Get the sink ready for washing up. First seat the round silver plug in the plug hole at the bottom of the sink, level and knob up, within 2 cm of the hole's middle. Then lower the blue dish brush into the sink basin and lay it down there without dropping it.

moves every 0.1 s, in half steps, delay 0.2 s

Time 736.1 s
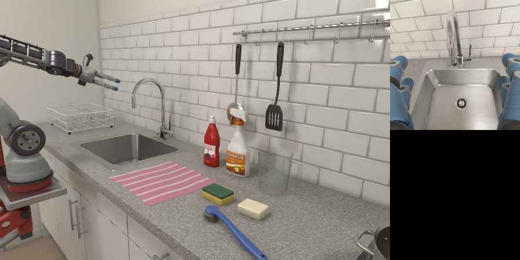C514 R396528594561535571573510432127t518426647i518574647m482574647r482426647e291486486

hold
R499502506t500504500i500496500m500496500r500504500
R498506516t500507500i500493500m500493500r500507500
R498504524502500498500t500510500i500490500m500490500r500510500
R495504526502502498500t500510500i500490500m500490500r500510500
R496508524500502498500t500508500i500490500m500490500r500510500
R498508522t500506500i500490500m500490500r500510500
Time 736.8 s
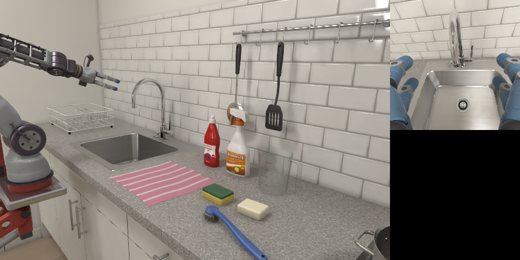C514 R395529597561534571573510432113t518435647i518564647m482564647r482436647e295485485

R494512540498504498500t500505500i500489500m500489500r500511500
R491520573498506496500t500506500i500489500m500489500r500511500
R488530597500508496500t500507500i500489500m500489500r500511500
R488530603503510494500t500508500i500489500m500489500r500511500
R492532602503514492500t500508500i500489500m500489500r500511500
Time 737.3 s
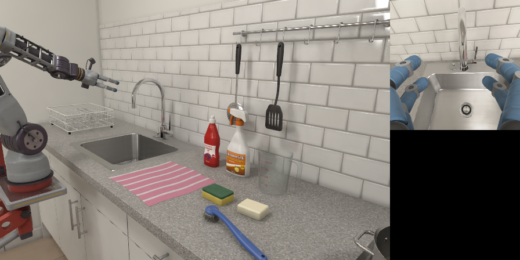C514 R394533610565534568570508429087t518446647i518548647m482548647r482452647e311479488

R496536600503518494500t500508500i500489500m500489500r500511500
R502542601503520494500t500508500i500489500m500489500r500511500
R508546597503522492500t500508500i500489500m500489500r500511500
R517550594503526492500t500509500i500494500m500494500r500506500
R523550591503530492500t500510500i500496500m500496500r500504500
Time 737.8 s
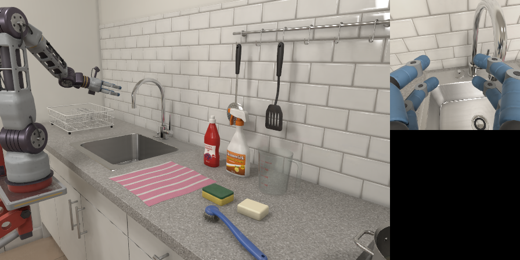C514 R394542638577529557558506419058t518459647i518532647m482532647r482468647e331471522

R530554585502532496500t500511500
R537558576500532500500t500505498i500490497m500490497r500510497
R546558565497528510500t500501500i500499500m500499500r500501500
R553556557494522520500t500501500i500500499m500500499r500500499
R558556548491518527500t500502501i500504501m500504501r500496501
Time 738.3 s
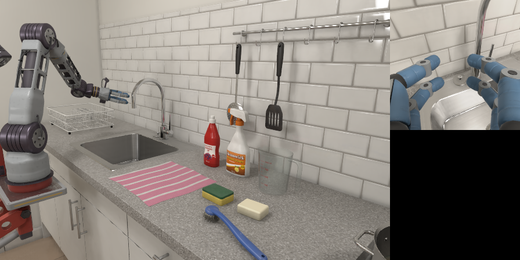C514 R402557660591526533533505406035t518472646i518523646m482523646r482477646e336479565

R562558542491518529500
R569558533493520529500
R574560527493520527500
R577558518493520525500
R575556512493520525500
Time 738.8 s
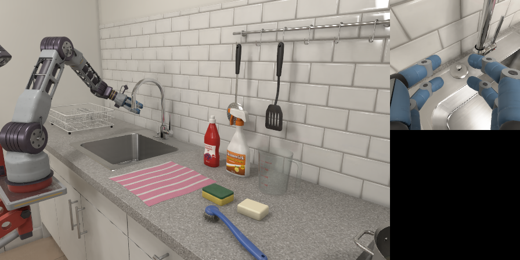C514 R420573671585551512512504401037t518474647i518526647m482526647r482474647e345491585

R566546507496516522500
R550536503499512514500
R530520501499508508500
hold
R500500500
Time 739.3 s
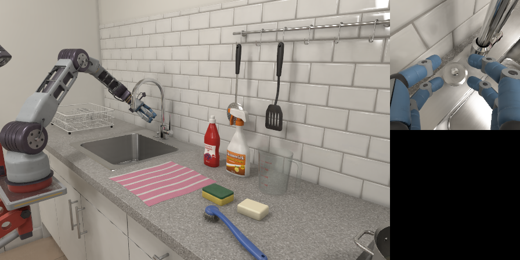C514 R436587673575566497496500400037t518474647i518526647m482526647r482474647e358503596

hold
R500500500
R508508501
R524526500
R536542500
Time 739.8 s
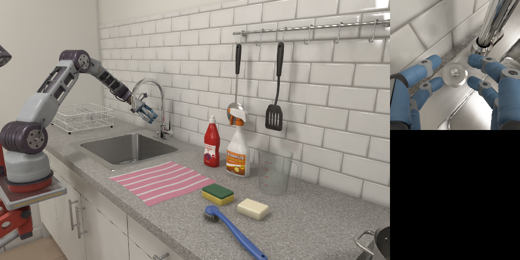C514 R437587673574567497496500400037t518474647i518526647m482526647r482474647e359504597

R538552498
R532550499
R522544498
R512538499
R506534501
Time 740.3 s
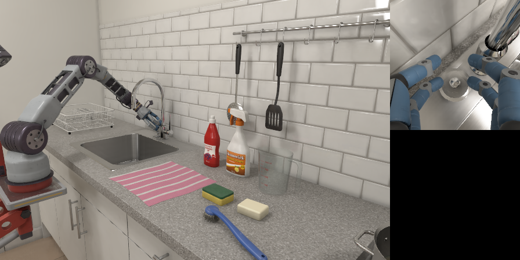C514 R446599673574567497495500400037t518474647i518526647m482526647r482474647e365511600

R504524500
R502510500
hold
hold
R500500500m500494501r500506501
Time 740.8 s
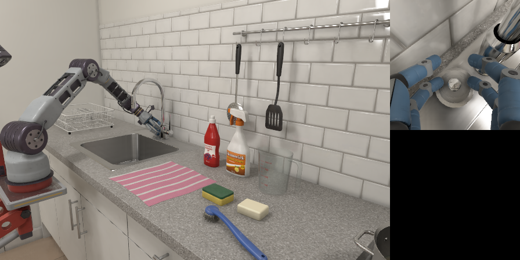C514 R447605673574567497496500400037t518474647i518526647m482526647r482474647e367514603

Rm500488497r500512497
Rm500488497r500512497
Rm500488496r500512496
Rm500488495r500512495
hold
hold
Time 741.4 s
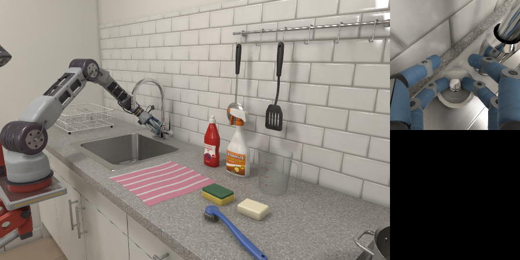C514 R447605673574567497496500400037t518474647i518526647m482516645r482484645e367514603

hold
hold
R488478501500498500500
R472456497500496500500
R447448483500492500500
R431460465500492500500
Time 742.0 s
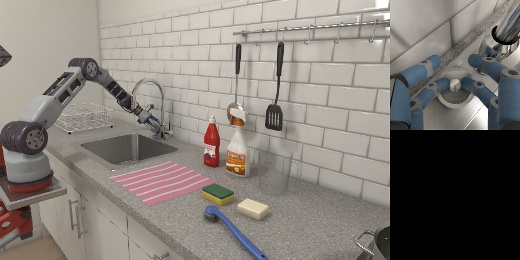C514 R445602673574567498497500400037t518474647i518526647m482516644r482484644e366513602

R425486444500494500500
R433520431500496502500
R449546423
R466562420
R478572421498504500500
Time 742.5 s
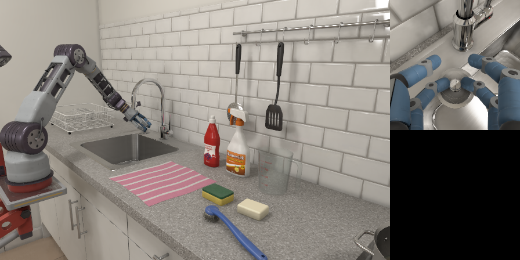C514 R428599660574567503503501400037t518474647i518526647m482516644r482484644e356498591

R486574422498506500500
R488578422500506502500
R488578422500506502500
R487582428498506500500
R490586435498506500500
